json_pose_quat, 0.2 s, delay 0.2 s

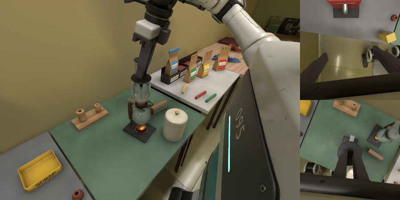R 407 -224 306, 26 -1 -97, -2 -100 0, 15. L 387 346 245, 0 0 -100, 0 -100 0, 128. Base. Camera 203 157 523, 32 -73 -61, -90 -43 4
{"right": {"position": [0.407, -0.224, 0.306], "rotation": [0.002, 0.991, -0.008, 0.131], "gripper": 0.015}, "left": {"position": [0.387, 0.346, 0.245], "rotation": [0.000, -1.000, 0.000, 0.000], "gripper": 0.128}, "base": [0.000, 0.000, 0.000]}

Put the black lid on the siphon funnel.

{"right": {"position": [0.407, -0.224, 0.291], "rotation": [0.006, 0.992, -0.008, 0.128], "gripper": 0.000}}
